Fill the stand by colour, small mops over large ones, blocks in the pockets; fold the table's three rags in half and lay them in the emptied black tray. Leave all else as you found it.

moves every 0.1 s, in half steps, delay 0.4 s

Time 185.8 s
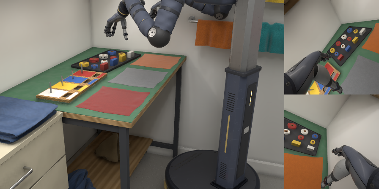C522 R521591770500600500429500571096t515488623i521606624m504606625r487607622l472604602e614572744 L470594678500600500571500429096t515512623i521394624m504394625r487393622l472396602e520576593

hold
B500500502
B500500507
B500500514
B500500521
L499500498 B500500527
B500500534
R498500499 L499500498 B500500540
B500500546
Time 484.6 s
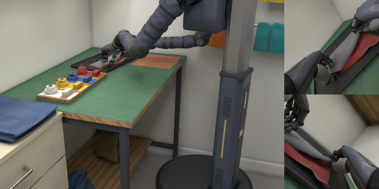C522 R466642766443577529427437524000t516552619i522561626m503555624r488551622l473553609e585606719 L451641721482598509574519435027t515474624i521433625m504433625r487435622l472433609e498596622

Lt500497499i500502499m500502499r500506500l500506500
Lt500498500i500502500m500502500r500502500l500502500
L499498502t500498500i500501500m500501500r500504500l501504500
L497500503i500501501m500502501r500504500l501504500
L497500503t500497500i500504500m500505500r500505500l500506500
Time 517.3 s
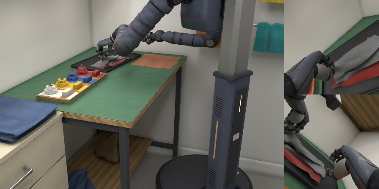C522 R478628758442576530427435523033t515523625i521570625m504571626r488571622l473573609e598605711 L444633718479597509589523461000t515457622i521443625m504445624r487447622l472446609e481594622

hold
hold
hold
hold
hold
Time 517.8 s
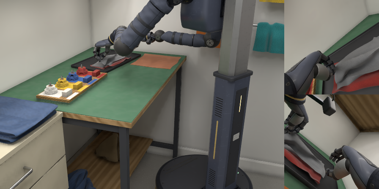C522 R478628758442576530427435523033t515523625i521570625m504571626r488571622l473573609e598605711 L440635718477597509590525464000t515457622i521443625m504445624r487447622l472446609e481594623

L494504500502500501500
L488510501503500503500
L484512500502500506500
L484512500502500506500
L486512502502500506500
L490514501502500506500
L492512500504502505500
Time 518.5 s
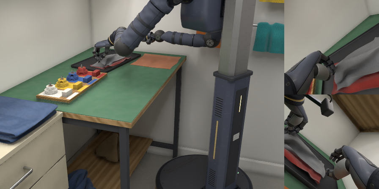C522 R478628758442576530427435523033t515523625i521570625m504571626r488571622l473573609e598605711 L439636718475596510589527464000t515457622i521443625m504445624r487447622l472446609e481594623

L492510500
L494508500501500502500
L496506501
L498504501501500502500
hold
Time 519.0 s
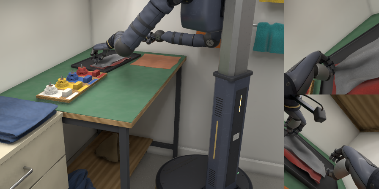C522 R478628758442576530427435523033t515523625i521570625m504571626r488571622l473573609e598605711 L435639718470595512588532464000t515457622i521443625m504445624r487447622l472446609e482595623

hold
hold
hold
L496492499
L491484498499500498500
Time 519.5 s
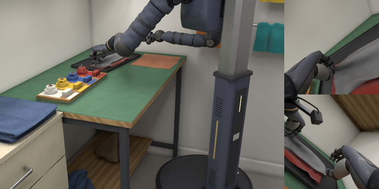C522 R478628758442576530427435523033t515523625i521570625m504571626r488571622l473573609e598605711 L434640719469594513587533464000t515457622i521443625m504445624r487447622l472446609e482595623

L489478497499500496500
L489478497
L487478497499500496500
L485480498
L481484497497500497500
L481488497497500497500e485484504
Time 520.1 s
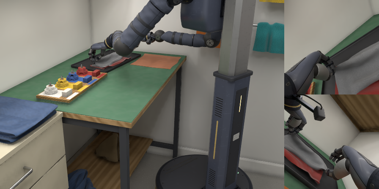C522 R478628758442576530427435523033t515523625i521570625m504571626r488571622l473573609e598605711 L432637718471595512588532464000t515457622i521443625m504445624r487447622l472446609e481594623

L481492499499500496500
L484494500
L485496500499500498500
L490498501
L494498500
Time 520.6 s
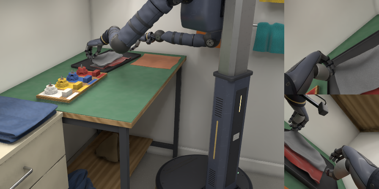C522 R478628758442576530427435523033t515523625i521570625m504571626r488571622l473573609e598605711 L428633718474596511589528464000t515457622i521443625m504445624r487447622l472446609e478591623

hold
hold
hold
hold
hold
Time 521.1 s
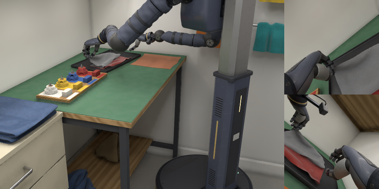C522 R478628758442576530427435523033t515523625i521570625m504571626r488571622l473573609e598605711 L425632718475596510589527464000t515457622i521443625m504445624r487447622l472446609e476589624

L508498500499500498500
L518496499
L525496499499502498500
L527496499
L531496498499502496500
L532494497497504497500
L535492498497504497500
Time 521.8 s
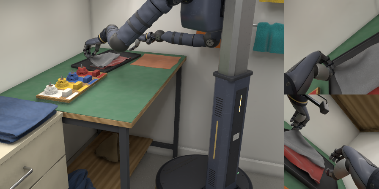C522 R478628758442576530427435523033t515523625i521570625m504571626r488571622l473573609e598605711 L427632717476596510589526463000t515457622i521444625m504445624r487447622l472446609e477590623

L535494498499504496500
L537494500499504496500
L535494498497504497500
L534494501496504495500
L532494501498504494500
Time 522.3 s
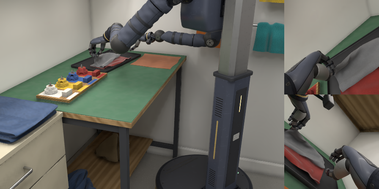C522 R478628758442576530427435523033t515523625i521570625m504571626r488571622l473573609e598605711 L435630717478597509589524461000t515457622i521444625m504445624r487447622l472446609e478591622

L529494500499504496500
L525494499499504496500e495498497
L521496500499504496500
L516496500
L515498500499502498500
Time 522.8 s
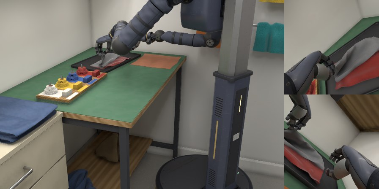C522 R478628758442576530427435523033t515523625i521570625m504571626r488571622l473573609e598605711 L445629717482598509588519457000t515457622i521444625m504445624r487447622l472446609e479592621

L511498501
hold
hold
hold
hold
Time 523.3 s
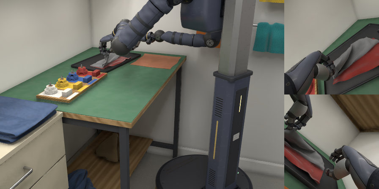C522 R478628758442576530427435523033t515523625i521570625m504571626r488571622l473573609e598605711 L450628717485599508587517454000t515457622i521444625m504445624r487447622l472446609e479592620

R502500501 L502500501
R503500503 L503500503500502500500 B500500502
R505500503500502500500 L504500505 B500500505
R505500505 L504498505 B500500508
R507500504 L504498507500502500500 B500500510
R511498509500502500500 L508500512 B500500512
R516500514500504500500 L511500518500504500500 B500500514
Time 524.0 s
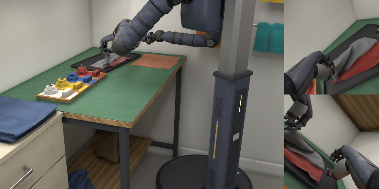C522 R478628758442576530427435523033t515523625i521570625m504571626r488571622l473573609e598605712 L451628717485599508587517454000t515457622i521444625m504445624r487447622l472446609e479593620

R519500517500506500500 L512500521500506500500 B500500516
R522500521500506500500 L515500525500506500500 B500500518
R525500522500506500500 L518500528500506500500 B500500519
R530500525500506500500 L519500532500506500500 B500500520
R533500528500508500500 L520498536500508500500 B500500522
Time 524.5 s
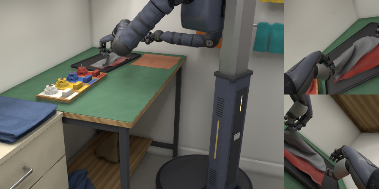C522 R476628756441576529427435522033t515523625i521570625m504571626r488571622l473573609e597606712 L450628715485599508588517455000t515457622i521444625m504445624r487447622l472446609e480593619

R534500532500508500500 L523498539500508500500 B500500523
R534500532500508500500 L523500539500508500500 B500500523
R536500533500508500500 L525500543500508500500 B500500523
R537500535500510500500 L525500543500508500500e503494532 B500500523
R539500535500510500500 L526500542500510500500 B500500523
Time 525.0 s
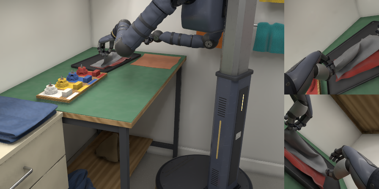C522 R474628755441576528427435521033t515523625i521570625m504571626r488571622l473573609e596608712 L448627712485599507588517456000t515457622i521444625m504445624r487447622l472446609e484593617

R538500533500508500500 L525500543502510499500 B500500523
R539500535500508500500 L525498543502510499500 B500500523
R536500533500510500500 L525498543500508500500 B500500522
R536500533500510500500 L525500543500508500500 B500500520
R536500531500508500500 L524500541500508500500 B500500518
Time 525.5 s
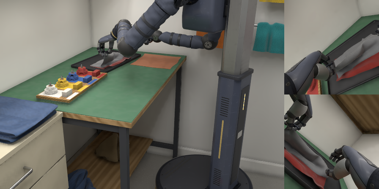C522 R473628754441576528427435521033t515523625i521570625m504571626r488571622l473573609e595609712 L448628712485599507589516457000t515457622i521444625m504445624r487447622l472446609e486592617

R534498532502508499500 L523500537500508500500 B500500517
R531500529500508500500 L522498535501508502500 B500500515
R528500525500508500500 L519500530501508502500 B500500513
R525500524500506500500 L516500529500506500500 B500500511
R522500519500504500500 L513500525500504500500e499492519 B500500509
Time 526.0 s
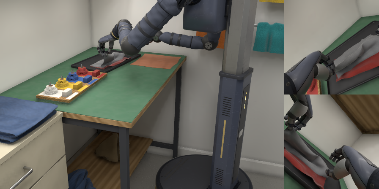C522 R474628755441576528427435521033t515523625i521570625m504571626r488571622l473573609e596610713 L448628713486599507589516457000t515457622i521444625m504445624r487447622l472446609e490592618

R518500518500504500500 L513498523502504499500 B500500506
R515500515500504500500 L511500516500504500500 B500500504
R513500509500504500500 L510500512
R510500506 L507498509500502500500
R506500507 L504500507
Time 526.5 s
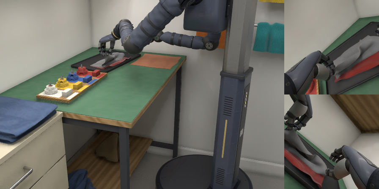C522 R476628756441576529427435522033t515523625i521570625m504571626r488571622l473573609e598610713 L450627715485599508588517455000t515457622i521444625m504445624r487447622l472446609e492590620

R504500507 L504500505500502500500
R502500501 L501500504
hold
hold
hold
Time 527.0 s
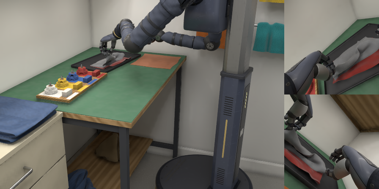C522 R478628758442576530427435523033t515523625i521570625m504571626r488571622l473573609e599610713 L451628717485599508587517454000t515457622i521444625m504445624r487447622l472446609e493590621

R492500502497498497500t500499500i500501500m500501500r500501500l500501500
R483498507493498491500t500497500i500504500m500503500r500503500l500503500
R476496511492496488500r500503500l500503500
R472498512491494484500t500497500i500503500m500503500r500503500l500503500
R467496516489494482500t500496500i500503500m500504500r500504500l500504500
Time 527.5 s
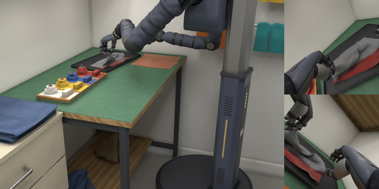C522 R478628758442576530427435523033t515523625i521570625m504571626r488571622l473573609e599610714 L451628717485599508587517453000t515457622i521444625m504445624r487447622l472446609e493590622

R463498515486494481500
R462498513486494481500t501495500i500505500m500505500r500505500l500505500
R463500510488492479500t501497500i500503500m500503500r500503500l500503500
R465504508490492478500t500496500i500504500m500504500r500504500l500504500
R464508506492490477500t500497500i500503500
